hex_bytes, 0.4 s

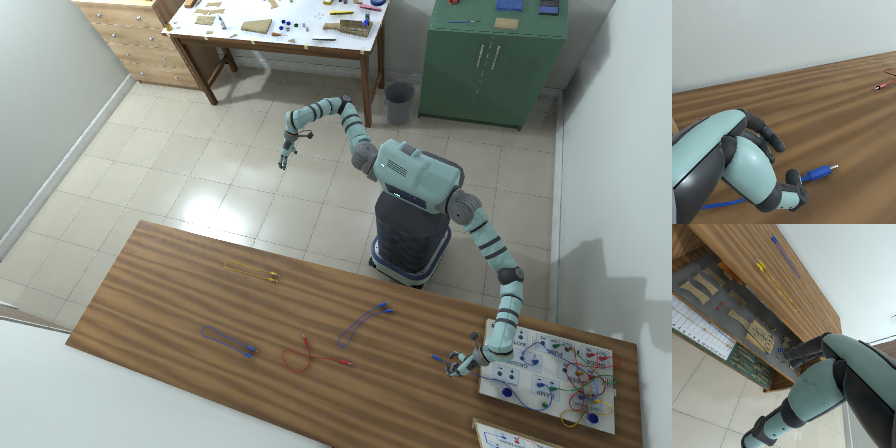R -376 1254 1001, -12 99 9, -56 1 -83, 81, tips 13 -10 103, 18 89 104, 3 90 105. L 235 1405 133, -61 73 30, 44 0 90, 14, tips 15 -21 91, 14 -58 92, 5 -37 62. Base. Camera 1446, -11 88 46, 99 13 0

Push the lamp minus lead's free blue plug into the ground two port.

8008008008008008000008008008008008008008008008008227FA8BD80D8047E7CDD8008198007FC7E77F7800800800800800800
